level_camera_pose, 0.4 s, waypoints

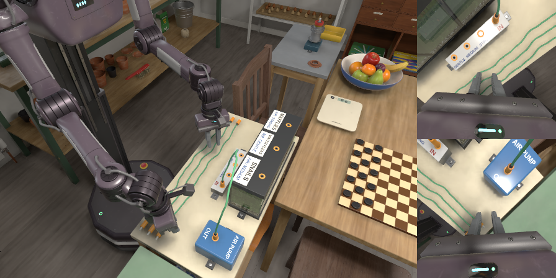R -106 741 368, 20 98 6, 32 -1 -95, 23. L 11 742 683, 5 99 -15, -96 1 -28, 23. Base. Camera 835, -1 73 69, 100 1 0
R474685342520598506532499405023 L503686421505599485404501472023 B500500500

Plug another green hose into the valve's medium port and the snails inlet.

R466691343490599492560500420023 L519690448501599514400500506023
